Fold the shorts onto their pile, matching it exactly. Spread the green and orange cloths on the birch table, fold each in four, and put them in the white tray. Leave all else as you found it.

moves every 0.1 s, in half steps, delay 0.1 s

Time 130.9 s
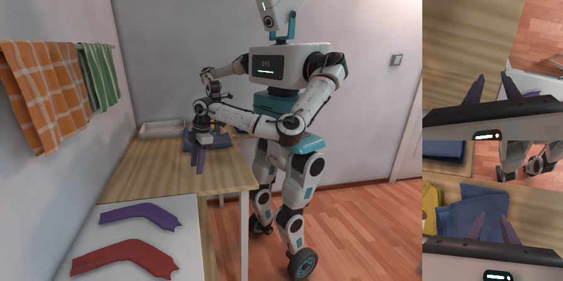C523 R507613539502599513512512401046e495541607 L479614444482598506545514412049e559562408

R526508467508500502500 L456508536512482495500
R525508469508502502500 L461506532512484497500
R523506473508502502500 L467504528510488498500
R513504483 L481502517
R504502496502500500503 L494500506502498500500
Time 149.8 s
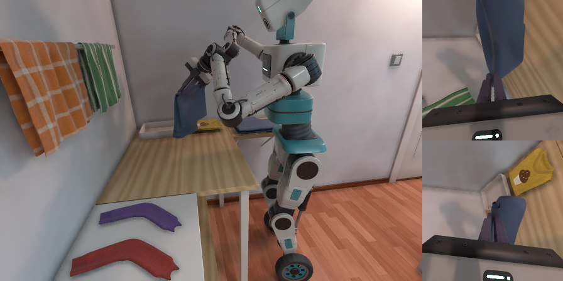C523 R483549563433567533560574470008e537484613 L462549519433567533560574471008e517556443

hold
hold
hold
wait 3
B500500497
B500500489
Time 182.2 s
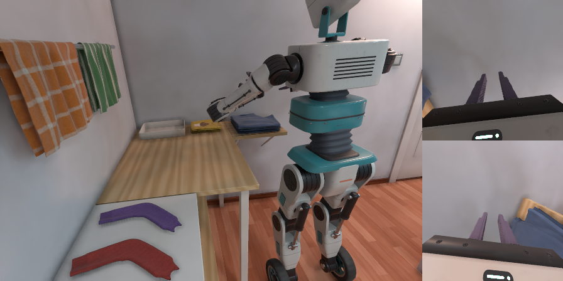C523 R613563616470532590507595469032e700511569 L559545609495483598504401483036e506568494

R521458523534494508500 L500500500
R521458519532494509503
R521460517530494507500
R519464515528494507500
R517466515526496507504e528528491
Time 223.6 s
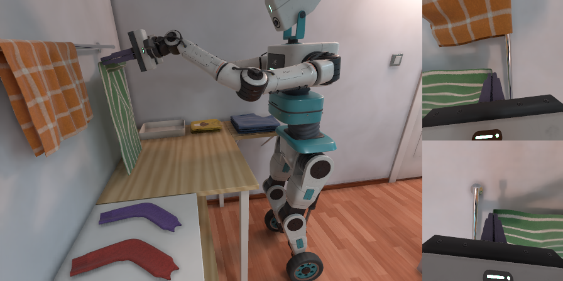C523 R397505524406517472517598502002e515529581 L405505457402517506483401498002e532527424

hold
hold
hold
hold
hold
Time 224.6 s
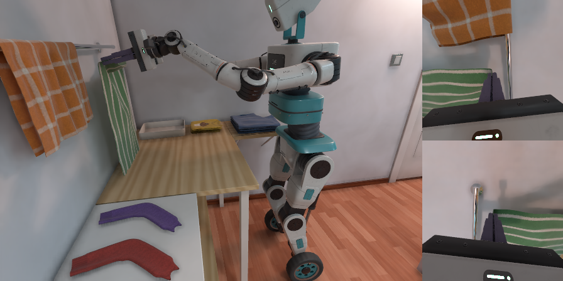C523 R397505523406517472517598502002e515529581 L405505457402517506483401498002e532527424

hold
hold
hold
hold
hold
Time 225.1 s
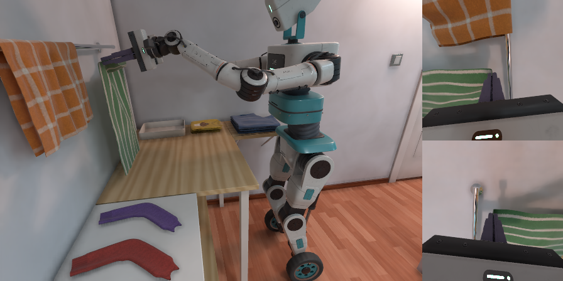C523 R397505524406517472517598502002e515529581 L405505457402517506483401498002e532527424

hold
hold
hold
hold
hold
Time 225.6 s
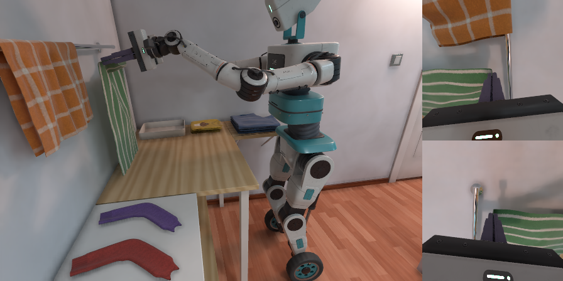C523 R397505524406517472517598502002e515529581 L405505457402517506483401498002e532527424

hold
hold
hold
hold
hold
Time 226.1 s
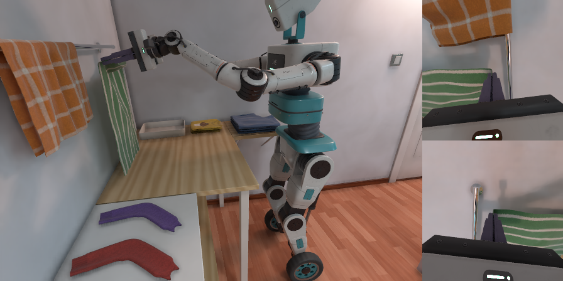C523 R397505524406517472517598502002e515529581 L405505457402517506483401498002e532527424

hold
R502520500 L502522500500500498500
R504542500500500498500 L504542502
R506550500 L508550502502500498500e509524484
R512546501500500498500 L512546499
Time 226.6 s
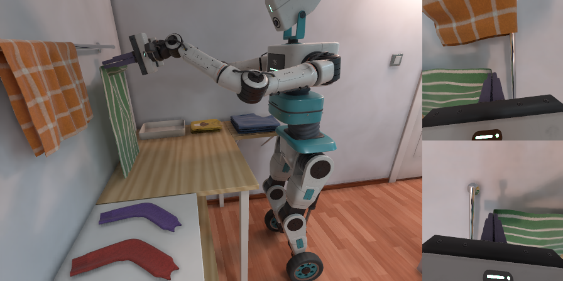C523 R398509524406518472518598502002e515532582 L406509457402518506482402498002e533530423

R520542503500500496500 L518542501500502496500
R524542503502500494500 L524540503500502494500
R530540503502500494500 L532540503500500494500
R538538504 L538540504500500494500
R542538504500500496500 L540538504502500494500
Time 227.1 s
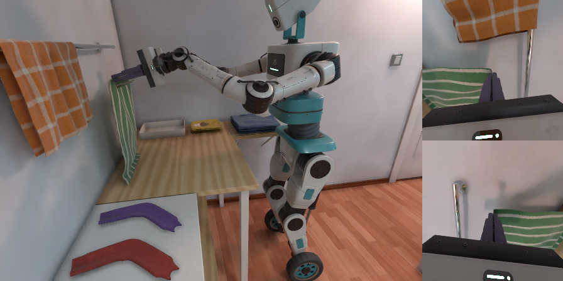C523 R404521524406521472521598503002e518541587 L412521457402521506479402498002e537537417

R540540506500500494500 L540540504
R540542504502500492500 L540542506500500494500
R540544502502500492500 L540544504500500492500
R542544504502500492500 L542544504502500490500
R542544504500500490500 L542544504502500490500
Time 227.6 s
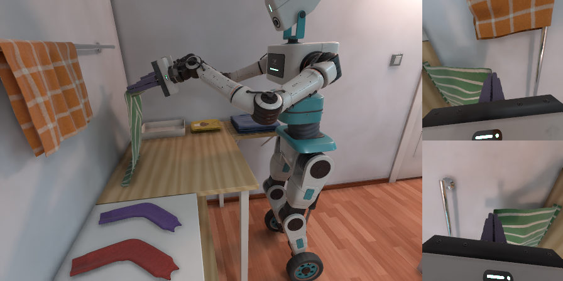C523 R416533525407526472526597503002e522549594 L423533459404526506474404497002e542544411

R542546506500500490500 L544546504502500492500
R544546504502500492500 L544548506502500492500
R544546504502500492500 L544546506500500492500
R546546504502500490500 L546546506500500490500
R546548506502500490500 L546548504502500490500
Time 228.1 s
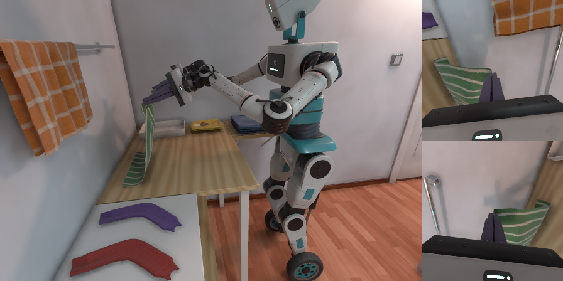C523 R428545527410533473533594504002e528556600 L436545460406533507467406496002e549550406

R546548504500498492500 L546548506502500492500
R546548506502500492500 L546548504502500492500
R546548506502500492500 L546546506500500490500
R546548506502500490500 L546546504500500490500
R546546504502500490500 L546548506502500492500
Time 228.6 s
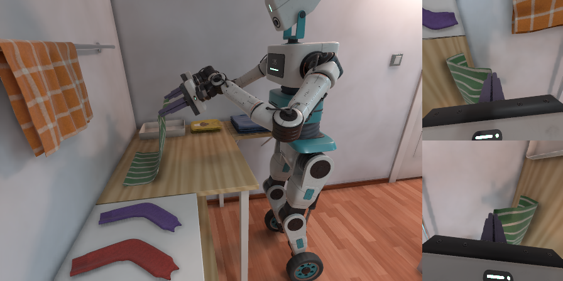C523 R441559529413540473540591505002e534563606 L449558462409541507459409495002e556555402

R546546504502500492500 L546548504502500492500
R546548504500500492500 L546546504502500492500
R546546506500500490500 L546546506500500492500
R544546506502500492500 L544546506500500490500
R544546504502500492500 L544546504502500490500
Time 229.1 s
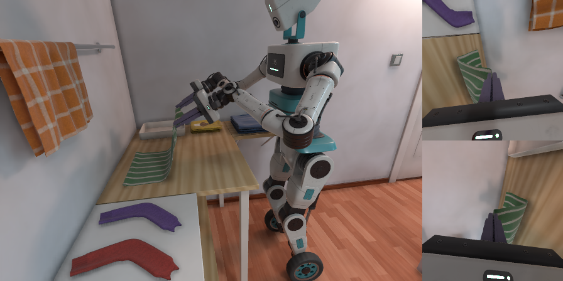C523 R454571530416547473548588505002e541567611 L462571463412547508453412495002e563559399

R544546504502500490500 L544546504502500492500
R544546504502500490500 L544546506502500492500
R544546504502500492500 L544546506500500490500
R544548506502500492500 L544546504500500490500
R546548506500500492500 L546548504502500492500
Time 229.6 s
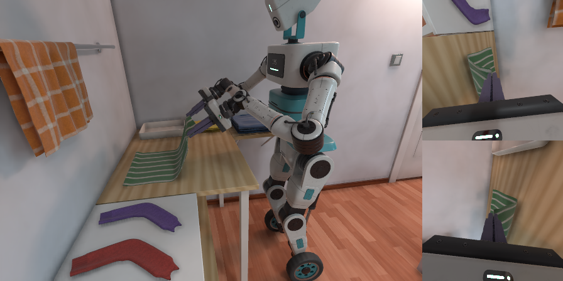C523 R467584531420554473554584506002e548571615 L474584465416554508446416494002e570563397

R546548504500500492500 L546548506502500492500
R544546504502500492500 L544546506500500492500
R544546504502500490500 L544546504500500492500
R544546506502500490500 L544548504502500490500e520504493
R544546506502500492500e521504513 L544546504502500490500
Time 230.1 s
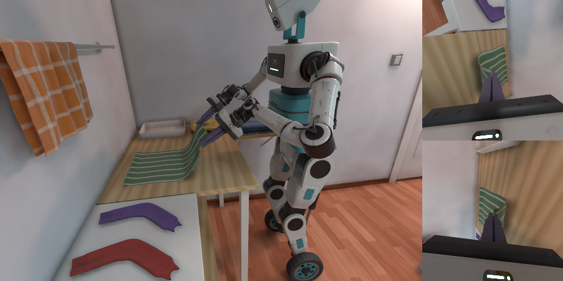C523 R478596533424559474560580507002e557575619 L486596466420559508440420493002e577566395

R542544504502500492500 L544544506502500492500
R542544504502500490500 L542542504502500492500
R542542504500500492500 L542542504500500490500
R542540504500500492500 L540540504500500490500
R540538504502500492500 L538536506502500492500
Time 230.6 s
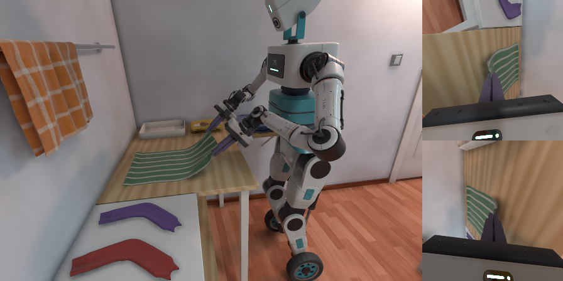C523 R491610534429566474566574507002e563576622 L499610467426566509433426493002e583568394

R538536504502500490500 L540536504502500492500
R534532504502500492500 L536532502502500492500
R522520503 L520518501
R508506500500500498500
R500500500 L500502500
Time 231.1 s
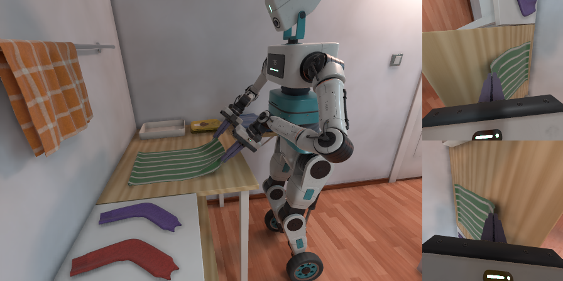C523 R501618535433570475571570508002e569577624 L508618468430571510429430492002e588570394

hold
hold
hold
R512522503500500496500 L514520501500500496500
R526542505502500494500 L526540501500500494500
R530540505502500494500 L530542501500500494500
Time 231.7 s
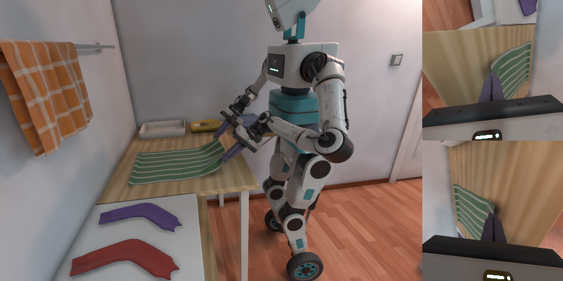C523 R502620536435571475572569508002e569577624 L510620469431572510428431492002e588570394

R530532505500500492500 L530532501502500494500
R532522505500500492500 L532522501502500492500
R534514504 L534514502
R534510504502500496500 L534510504500500494500
R534508504502500494500 L534508504
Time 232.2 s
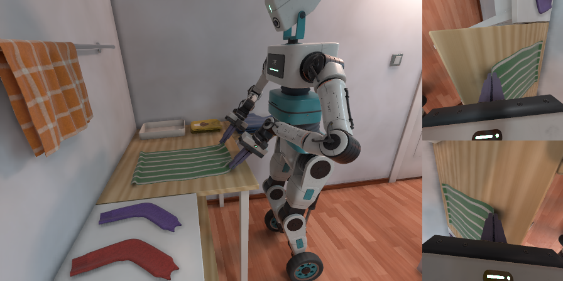C523 R511628537438575475576565508002e574578625 L518628469435575510424435491002e593571393

R534506504502500494500 L534506504500500494500
R532504503500500496500 L532504503
R520502501 L520502501500500496500
R506502502500500498500
L500500500
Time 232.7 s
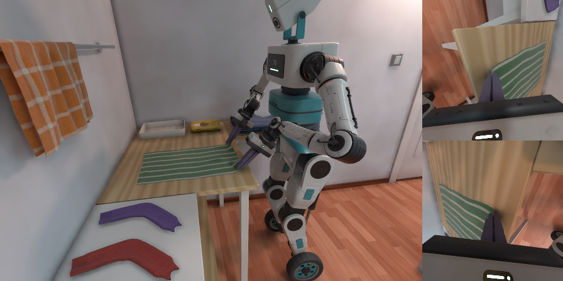C523 R519629538441577476578562509002e578577627 L527630470438578510422438491002e596571393

R498500500
hold
R500498498500500500514 L500500500500500502514
R494496498 L494496500
R490492498500500500528 L490494500500500498528
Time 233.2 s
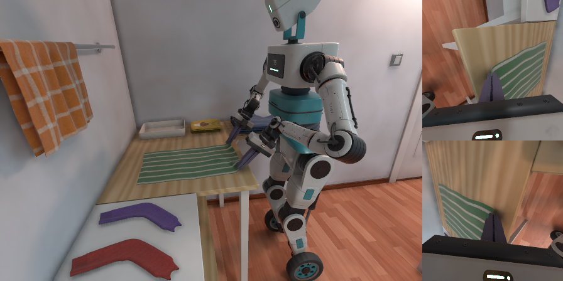C523 R519630538442577476578562509002e578577627 L527629470437577510422438491002e596571393

R490492500500500498500 L488492499
R492494500502500494512 L492492498502500496515
R502496500502500490500 L504496500502500490500
R514500501501500484500 L514500501501500484500e482490497
R522502503501500480500 L522502503503500480500
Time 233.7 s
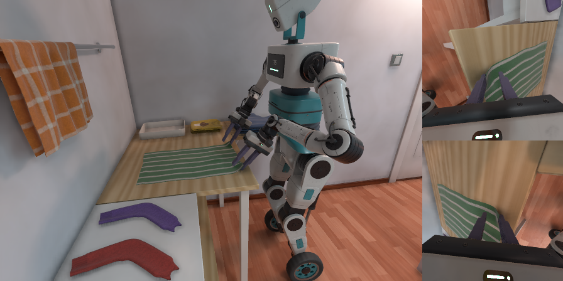C523 R517628538445580476581558509036e575577626 L525628470441580511419442491037e594570393

R526504503503500478500 L526504503503500478500
R528504503503500476500 L528504503501500476500
R526498503503500474503 L526498503503500474500
R520488501503500474500 L520488501503500474500
R512476499503500474500 L512476499503500474500
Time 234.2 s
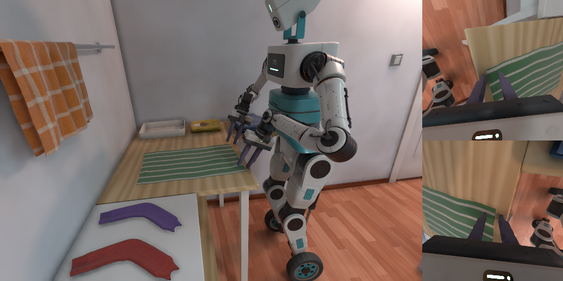C523 R524628539464591478592539510036e570576625 L532628471460591513409461490037e589568393

R504470500503500476500 L504470502503500476500
R500470500503500482500 L500470502501500480500
R500482500502500490500 L500482500
R500494500 L500494500500500496500
L500500500
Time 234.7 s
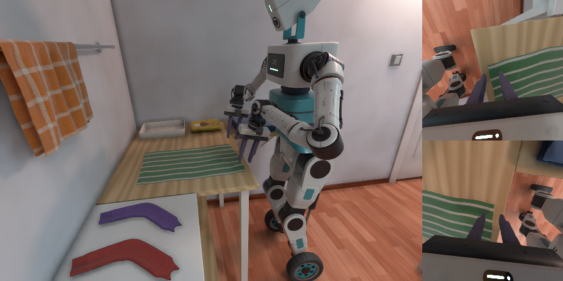C523 R526622539481596481597521511039e561576621 L533621471477596515403479489037e581566393

hold
hold
hold
R490504500504500496500 L494504498498500496500
R482508499508500492500 L490508498496498490500
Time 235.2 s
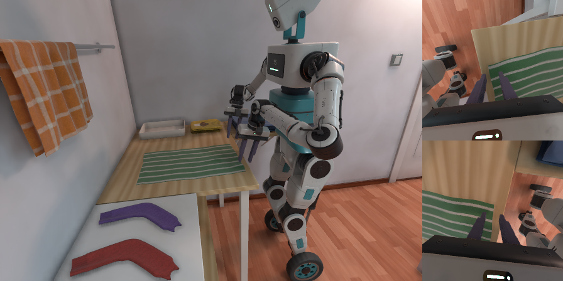C523 R526622539482596481597521511039e561576621 L533621471478597515403480489037e581566393

R480514499509502488500 L486514501493498486500
R482520499509502488500 L488520499491500486500
R486526501511500487500 L494526498491500486500
R492530500511500487500 L496530498493498486500
R494532500506502490500 L498532498495498488500
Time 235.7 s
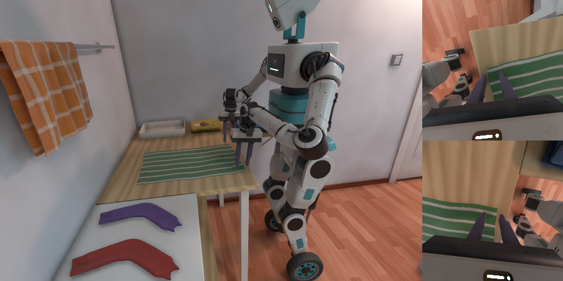C523 R521627538493599491599508512039e554578613 L531627471491599508401492489037e573569399

R498532502502502494500 L500530500498500492500
R500522502502500498500 L500522500
R502512500 L500512500
hold
hold
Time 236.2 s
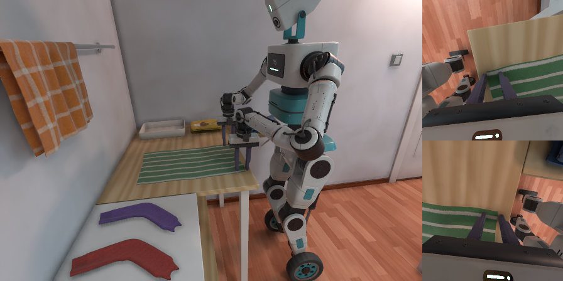C523 R520632539497600493599504511039e553579610 L530632470496600506401496489036e572571402

R498504498498500500494 L498504500500500500496
R494504498498500502488 L494504500500500502490
R492504498 L492504498
R490504498500500502481 L490504498500500502483
R488504499 L488504499
R492504500500500500494 L492502498500500500494
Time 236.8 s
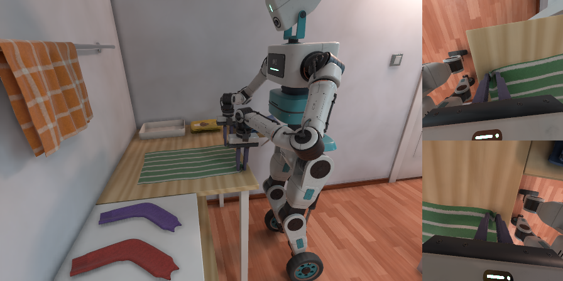C523 R519632538496600493599504512020e553579610 L529633470495600506401496489020e572571402

R492504500 L492502498
R492504500500500500493 L492504498500500500493
R490504498500500500493 L492502498500500500493
R492504498500502500495 L492502498
R494504500 L492504498502498500495
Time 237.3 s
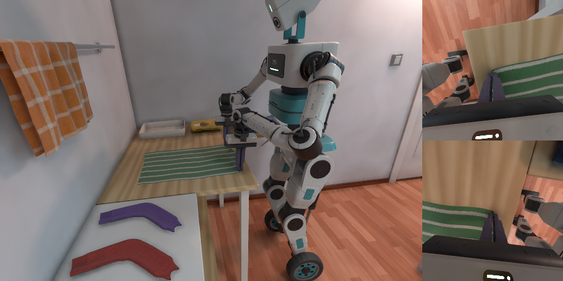C523 R517632538496600493599504512004e552579609 L527632470495600506401496489004e571571403

R494504500
L498502498500500500500
hold
hold
R500504502
